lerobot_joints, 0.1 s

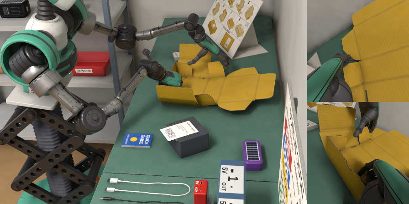R joints 48 12 -55 96 30 -66 44, 494 126 17, -13 32 -94, 92 39 1, 50, tips 16 1 125, 15 88 126, 6 44 73, -10 41 65, -21 39 59. L joints 59 24 -28 74 28 -89 27, 648 238 61, -21 -5 -98, -96 -17 21, 96, tips 15 36 106, 21 -130 107, 4 -131 108, -13 -131 104, -30 -123 86. Torso joints 202. Base. Camera 708 -1508 982, -15 84 -53, 99 13 -8
{"right_j1.pos": 48.0, "right_j2.pos": 11.7, "right_j3.pos": -55.3, "right_j4.pos": 96.0, "right_j5.pos": 30.2, "right_j6.pos": -66.4, "right_j7.pos": 43.9, "right_grip.pos": 52, "right_thumb_x.pos": 16.1, "right_thumb_y.pos": 0.8, "right_thumb_z.pos": 124.5, "right_index_x.pos": 15.4, "right_index_y.pos": 87.9, "right_index_z.pos": 125.6, "right_middle_x.pos": 6.2, "right_middle_y.pos": 43.6, "right_middle_z.pos": 72.9, "right_ring_x.pos": -9.5, "right_ring_y.pos": 40.6, "right_ring_z.pos": 64.9, "right_little_x.pos": -20.9, "right_little_y.pos": 39.2, "right_little_z.pos": 58.7, "left_j1.pos": 59.3, "left_j2.pos": 24.0, "left_j3.pos": -28.0, "left_j4.pos": 73.7, "left_j5.pos": 28.3, "left_j6.pos": -88.7, "left_j7.pos": 27.1, "left_grip.pos": 100, "left_thumb_x.pos": 15.3, "left_thumb_y.pos": 36.1, "left_thumb_z.pos": 106.4, "left_index_x.pos": 20.9, "left_index_y.pos": -129.6, "left_index_z.pos": 107.3, "left_middle_x.pos": 4.3, "left_middle_y.pos": -130.7, "left_middle_z.pos": 108.2, "left_ring_x.pos": -12.6, "left_ring_y.pos": -130.8, "left_ring_z.pos": 104.4, "left_little_x.pos": -29.9, "left_little_y.pos": -122.8, "left_little_z.pos": 86.2, "t1.pos": 202.1, "forward.pos": 0.0, "left.pos": 0.0, "turn_left.pos": 0.0}

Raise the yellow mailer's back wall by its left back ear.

{"right_j1.pos": 47.9, "right_j2.pos": 11.5, "right_j3.pos": -55.3, "right_j4.pos": 94.3, "right_j5.pos": 31.4, "right_j6.pos": -65.8, "right_j7.pos": 42.9, "right_grip.pos": 53, "right_thumb_x.pos": 14.6, "right_thumb_y.pos": 2.3, "right_thumb_z.pos": 124.7, "right_index_x.pos": 14.7, "right_index_y.pos": 91.8, "right_index_z.pos": 125.3, "right_middle_x.pos": 6.2, "right_middle_y.pos": 43.6, "right_middle_z.pos": 73.0, "right_ring_x.pos": -9.5, "right_ring_y.pos": 40.6, "right_ring_z.pos": 64.8, "right_little_x.pos": -20.7, "right_little_y.pos": 39.2, "right_little_z.pos": 58.9, "left_j1.pos": 59.7, "left_j2.pos": 23.8, "left_j3.pos": -28.1, "left_j4.pos": 73.0, "left_j5.pos": 28.4, "left_j6.pos": -88.6, "left_j7.pos": 26.9, "left_grip.pos": 100, "left_thumb_x.pos": 15.4, "left_thumb_y.pos": 36.2, "left_thumb_z.pos": 106.7, "left_index_x.pos": 21.1, "left_index_y.pos": -129.7, "left_index_z.pos": 107.5, "left_middle_x.pos": 4.4, "left_middle_y.pos": -130.0, "left_middle_z.pos": 108.1, "left_ring_x.pos": -12.9, "left_ring_y.pos": -131.3, "left_ring_z.pos": 104.1, "left_little_x.pos": -30.4, "left_little_y.pos": -124.4, "left_little_z.pos": 83.5, "t1.pos": 201.6, "forward.pos": 0.0, "left.pos": 0.0, "turn_left.pos": 0.0}
